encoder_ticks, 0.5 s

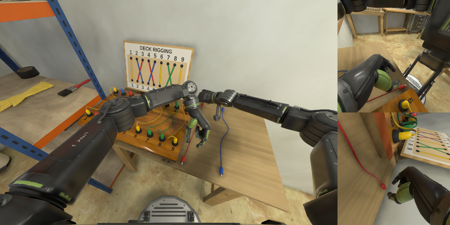R joints 81 46 -97 82 56 -24 -22, 669 -231 46, 64 -27 -72, 40 92 1, 15, tips 15 26 125, 15 68 125, 6 43 74, -10 40 66, -22 39 60. L joints 80 -7 -87 54 132 -98 -42, 337 -104 109, -59 34 -73, 50 87 0, 15, tips 15 -25 124, 15 -68 125, 7 -43 74, -10 -40 67, -21 -39 60. Torso joints 414. Base. Head 0 46. Camera 105 -3 524, 69 0 -72, 0 -100 0
2970,2568,939,2986,2682,1778,1793,15,15,26,125,15,68,125,6,43,74,-10,40,66,-22,39,60,2956,1972,1063,2659,3554,934,1575,15,15,-25,124,15,-68,125,7,-43,74,-10,-40,67,-21,-39,60,414,0,0,2048,2048,2570

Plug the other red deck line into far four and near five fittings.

2967,2563,939,2980,2680,1780,1791,15,15,26,125,15,68,125,6,44,74,-10,40,66,-21,39,59,2953,1973,1060,2660,3554,937,1572,15,15,-25,124,15,-68,125,6,-43,74,-10,-40,67,-21,-39,60,415,0,0,2048,2047,2569
